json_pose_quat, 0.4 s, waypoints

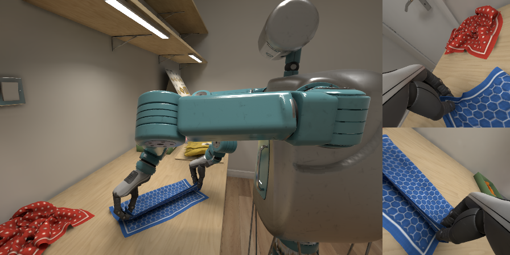R 363 -76 827, 2 0 -100, 85 -53 2, 0, tips 15 39 126, 20 51 126, 3 49 126. L 547 148 827, 0 3 -100, -54 -84 -3, 0, tips 15 -42 123, 21 -55 125, 4 -52 124. Base. Camera 251 617 1220, 19 -96 -22, -98 -20 1
{"right": {"position": [0.363, -0.076, 0.827], "rotation": [0.006, 0.876, 0.483, 0.005], "gripper": 0.000, "thumb": [0.015, 0.039, 0.126], "index": [0.020, 0.051, 0.126], "middle": [0.003, 0.049, 0.126]}, "left": {"position": [0.547, 0.148, 0.827], "rotation": [0.015, -0.960, 0.279, 0.003], "gripper": 0.000, "thumb": [0.015, -0.042, 0.123], "index": [0.021, -0.055, 0.125], "middle": [0.004, -0.052, 0.124]}, "base": [0.000, 0.000, 0.000]}

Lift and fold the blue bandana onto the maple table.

{"right": {"position": [0.350, -0.065, 0.805], "rotation": [-0.013, 0.876, 0.483, -0.002], "thumb": [0.017, 0.058, 0.119], "index": [0.020, 0.039, 0.121], "middle": [0.004, 0.044, 0.124]}, "left": {"position": [0.533, 0.158, 0.805], "rotation": [0.023, -0.959, 0.280, 0.023], "gripper": 0.001, "thumb": [0.016, -0.050, 0.120], "index": [0.021, -0.049, 0.123], "middle": [0.004, -0.051, 0.124]}}
